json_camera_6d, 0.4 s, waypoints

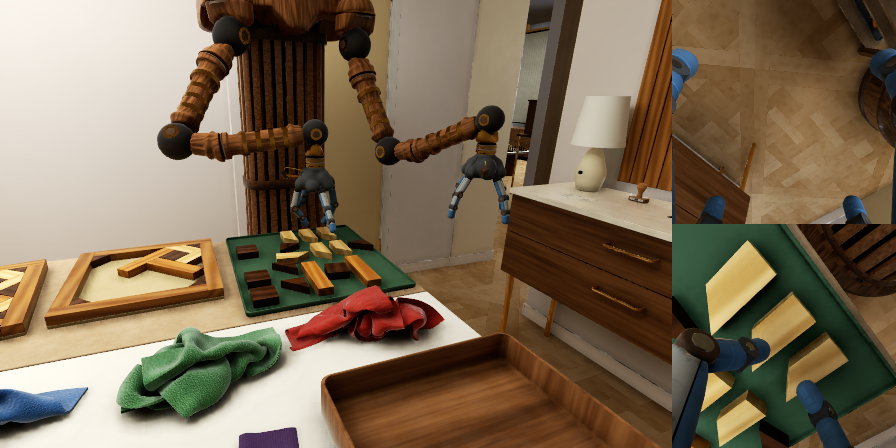R -69 -12 1263, -2 95 32, 91 -12 39, 44, tips 0 -32 178, 146 0 158, 0 31 178, -146 0 158. L 462 -48 1243, -1 95 32, -90 13 -41, 195, tips 0 110 179, 110 0 179, 0 -110 179, -110 0 179. Base. Camera 466, 1 -95 -32
{"right": {"position": [-0.069, -0.012, 1.263], "rotation": [-0.411, -0.302, 0.860, 0.911, -0.119, 0.394], "gripper": 0.044, "thumb": [0.000, -0.032, 0.178], "index": [0.146, 0.000, 0.158], "middle": [0.000, 0.031, 0.178], "ring": [-0.146, 0.000, 0.158]}, "left": {"position": [0.462, -0.048, 1.243], "rotation": [0.430, 0.295, -0.853, -0.903, 0.131, -0.409], "gripper": 0.195, "thumb": [0.000, 0.110, 0.179], "index": [0.110, 0.000, 0.179], "middle": [0.000, -0.110, 0.179], "ring": [-0.110, 0.000, 0.179]}, "base": [0.000, 0.000, 0.000]}

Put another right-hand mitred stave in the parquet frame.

{"right": {"position": [-0.035, -0.007, 1.290], "rotation": [-0.356, -0.302, 0.884, 0.934, -0.110, 0.339], "gripper": 0.044, "thumb": [0.000, -0.031, 0.179], "index": [0.146, 0.000, 0.158], "middle": [0.000, 0.031, 0.178], "ring": [-0.146, 0.000, 0.158]}, "left": {"position": [0.462, -0.048, 1.243], "rotation": [0.430, 0.295, -0.853, -0.903, 0.130, -0.410], "gripper": 0.195, "thumb": [0.000, 0.110, 0.179], "index": [0.110, 0.000, 0.179], "middle": [0.000, -0.110, 0.179], "ring": [-0.110, 0.000, 0.179]}, "base": [0.000, 0.000, 0.000]}
